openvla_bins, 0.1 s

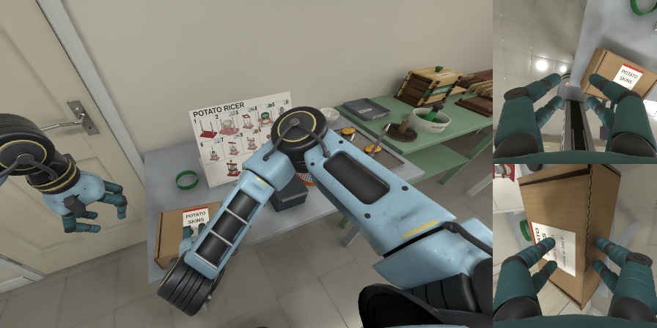R -128 218 527, -15 12 98, 18 98 -9, 52, tips 19 -33 131, 19 34 131, -19 34 131, -19 -35 131. L -314 114 433, 1 64 77, 82 -44 36, 36, tips 19 26 131, 19 -26 131, -19 -26 131, -19 26 131. Base. Head -22 44. Camera 607, 0 -72 -70

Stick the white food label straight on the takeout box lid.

127 123 133 128 125 124 117 128 128 128 128 128 128 128 128 128 128 128 128 128 128 128 128 128 128 82 128 128 128 128 128 128 128 128 128 128 128 128 128 128 128 128 128
